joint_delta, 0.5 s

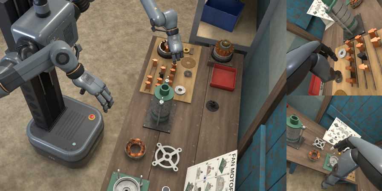R joints 39 102 0 128 97 -85 48, 478 -288 1184, 0 0 -100, 100 0 0, 96, tips 17 -13 122, 29 106 124, 6 107 125, -18 107 121. L joints 94 86 -102 109 103 -30 -19, 621 267 938, 18 9 -98, -62 78 -4, 17, tips 17 -23 123, 26 -70 125, 6 -44 75, -13 -40 67. Torso joints 591. Base. Camera 879 -875 2143, -21 56 -80, 91 41 5

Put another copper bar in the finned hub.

R488493513502495495501500 L424397552418617517246501t500500500i500500500m500500499r500499500 T501 B500500500
